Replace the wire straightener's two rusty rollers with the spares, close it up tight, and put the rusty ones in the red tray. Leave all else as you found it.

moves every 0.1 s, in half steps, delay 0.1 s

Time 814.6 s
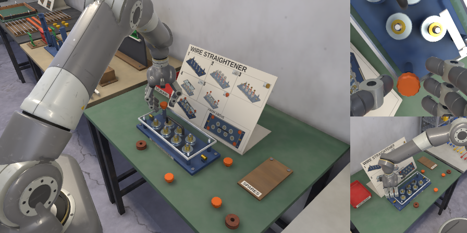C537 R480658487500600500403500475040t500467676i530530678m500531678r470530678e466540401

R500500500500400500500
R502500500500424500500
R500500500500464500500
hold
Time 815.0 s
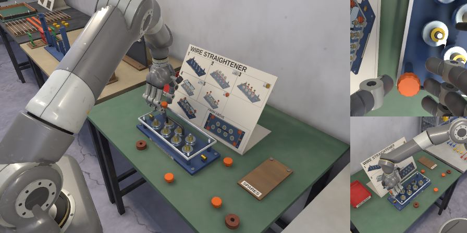C537 R480658487500600500437500422040t500467676i530530678m500531678r470530678e470542400

hold
hold
Rt500508500i500492500m500491500r500493500
Rt500511500i500488500m500488500r500489500
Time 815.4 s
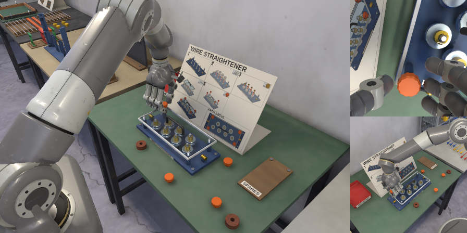C537 R480658487500600500438500422038t500468675i530529678m500529678r470529678e470542400

Rt500511501
Rt500501499i500500499m500499499r500501500
Rt500503498i500502499m500497498r500502500
Rt500508496i500500499m500494497r500501499
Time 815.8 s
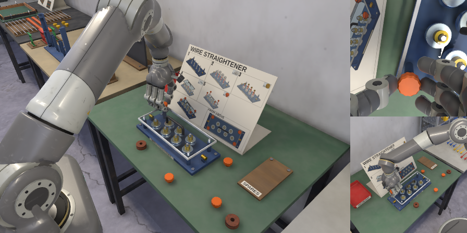C537 R480658487500600500438500422029t500473676i530522677m500526679r470524678e470542400

R500500500500516500500i500498499r500498499
R500498498500546500500t500510497i500495499m500492498r500495499
R500498498500574500500m500491498
R500498498500594500500
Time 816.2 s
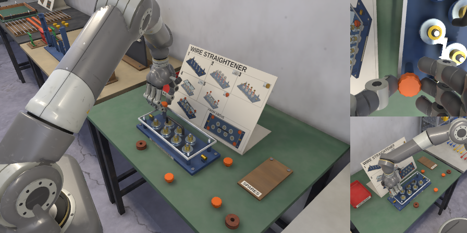C537 R480658487500600500416500446027t500475675i530519677m500525678r470520677e468541401

R500498498500604500500t500510497
R500498498500608500500i500499500m500490498r500499500
R498498498500608500500m500490497
R498498500500606500500i500499500
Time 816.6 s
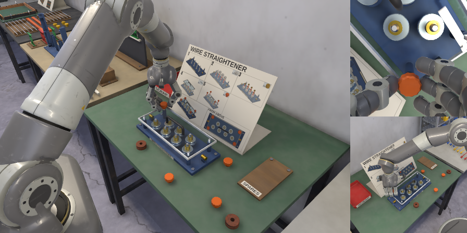C537 R480658487500600500403500523027t500475675i530517676m500525679r470518677e463540403

R498500500500606500500t500510497r500499500
R498498500500608500500
R498498500500606500500
R498498500500606500500
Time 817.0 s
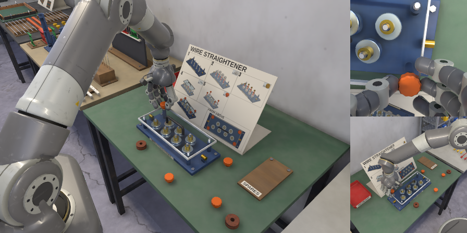C537 R480658487499600500450500587027t500475675i530517676m500525679r470518677e457539405

R498498502500608500500
R498498502500610498500
R500498502500610498500
R500498502500610500500
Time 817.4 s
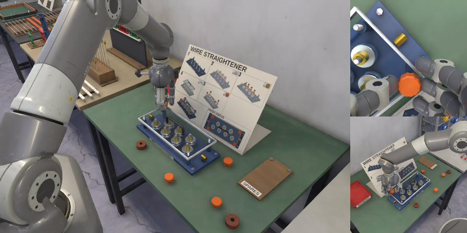C537 R480658486500600500531500595027t500475675i530517676m500525678r470517677e450538407

R500498502500612500500
R500498502500612500500e459506516
R502498502500612500500
R502500502500612498500
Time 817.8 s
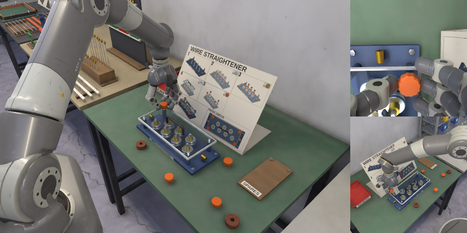C537 R480658487499600500592501539027t500475675i530517676m500525678r470517677e442539410

R502500502500612498500
R502498502500612498500
R502498500500612500500
R504498500500612500500
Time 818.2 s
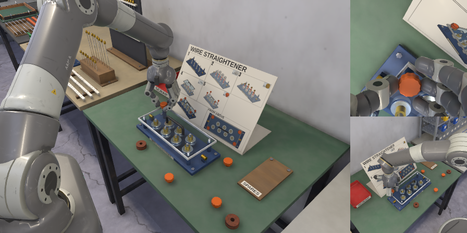C537 R479658487500600500589500455027t500475675i530517676m500526679r470517677e434542413

R504500500500612500500
R504498500500612498500
R504498498500612498500t500510497i500499500m500488497
R504500498500612498500
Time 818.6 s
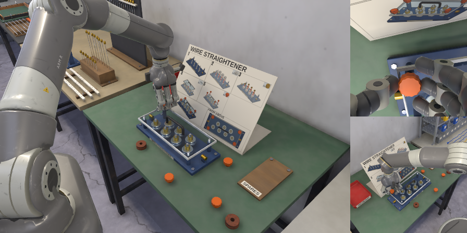C537 R480658487500600500525500403027t500475675i530516676m500526679r470517677e427546416

R502500498500612500500
R502498498500610500500
R502500498500612500500
R502500496500612500500e461536514
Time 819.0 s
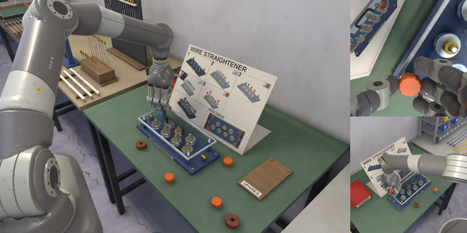C537 R480658487500600500443500418027t500476675i530516676m500526679r470517677e419552419

R500498496500604500500
R500498498500564500500
R500498498500520500500
hold
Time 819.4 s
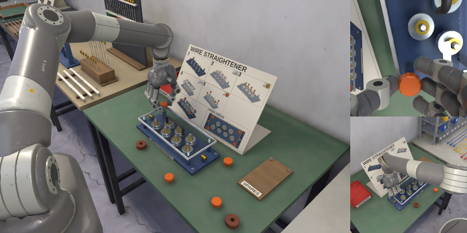C537 R480658487500600500410500456027t500475676i530516676m500526679r470517677e415557420

hold
Rt500505499m500494499
R500498498500498500500t500501500m500500501e492510503
R500500498500490500500t500499500i500502500m500502500r500502500e488514503
R500500498500476500500t500497499i500503500m500503499r500503500e496504500
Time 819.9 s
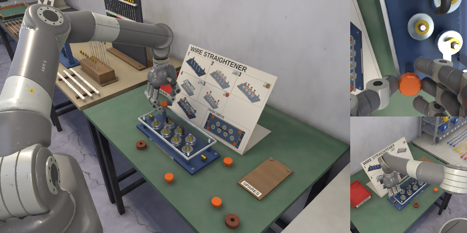C537 R480658487500600500411500454029t500475676i530516676m500527680r470517677e413558421

R500500498500440500500t500496499i500505500m500504499r500505500
R500500500500406500500t500493500i500510501m500505500r500509501
R500500500500392500500i500511501m500503500r500509501
R500498500500392500500t500496500i500509501m500501499r500507501
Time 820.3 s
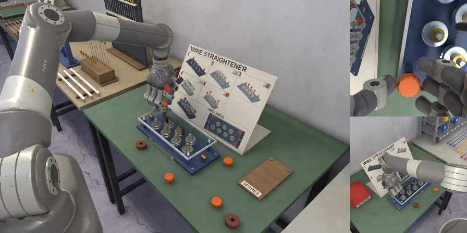C537 R480658487500600500447500415038t500470676i530523677m500531679r470524677e418553419

R500498500500390500500r500505501
R500498500500386500500i500503501
R500500498500384500500
R500498498500386500500
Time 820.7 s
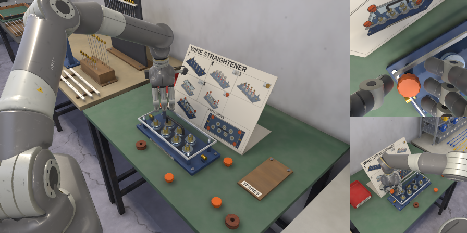C537 R480658487500600500530500405041t500467676i530530678m500531678r470530678e426547416

R500498500500386500500m500499500
R500500500500386502500
R500500500500386502500
R500500500500386500500
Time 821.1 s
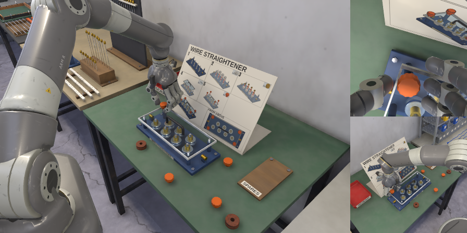C537 R480658487500600500593500462040t500467675i530530678m500530678r470530678e434542413

R500498500500386500500e531488489
R500500498500386502500
R500500498500388502500
R500498498500390500500
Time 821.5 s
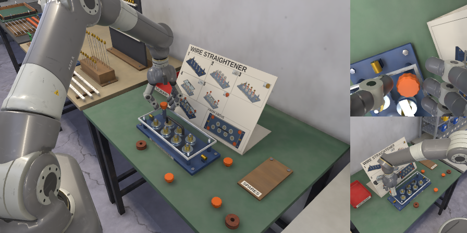C537 R480658487500600500588500547040t500467675i530530678m500530678r470530678e442540410

R500498500500390500500
R500500500500390502500
R502500500500390502500
R500500500500392500500
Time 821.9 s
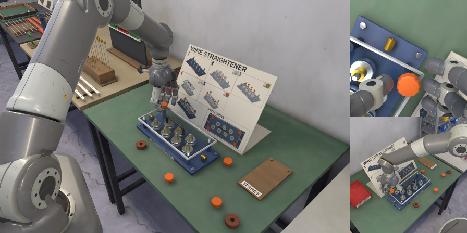C537 R480658487500600500522500597040t500467675i530530678m500530678r470530678e450538407

R500500500500392500500
R500500500500392500500e525500491
R502500500500392500500
R498500500500390500500
